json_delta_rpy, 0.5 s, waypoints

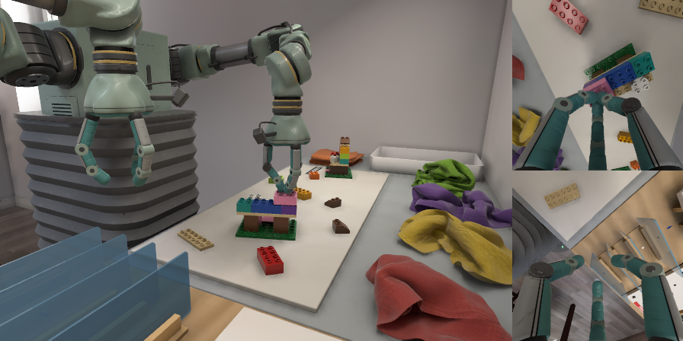R 351 -261 191, 0 0 -100, 33 -94 0, 47, tips 0 -31 147, 27 16 147, -27 16 147. L 508 10 120, 1 0 -100, -95 -31 0, 0, tips 0 7 147, 7 -4 146, -8 -4 146. Base. Camera 758 -608 317, -45 86 -24, 89 46 0

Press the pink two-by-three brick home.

{"right": {"position": {"x": 0.5, "y": 0.0, "z": -0.3}, "thumb": {"thumb_x": 0.0, "thumb_y": 0.1, "thumb_z": -0.1}, "index": {"index_x": -0.2, "index_y": -0.2, "index_z": 0.0}, "middle": {"middle_x": -0.2, "middle_y": -0.1, "middle_z": 0.0}}, "left": {"position": {"x": -2.6, "y": 3.3, "z": -20.8}, "rotation": {"roll": 0.2, "pitch": 0.4, "yaw": 0.0}, "thumb": {"thumb_x": 0.0, "thumb_y": -5.3, "thumb_z": -2.4}, "index": {"index_x": -5.5, "index_y": 3.1, "index_z": -2.4}, "middle": {"middle_x": 5.2, "middle_y": 3.0, "middle_z": -2.4}}, "base": {"forward": 0.0, "left": -0.1, "turn_left": 0.0}}
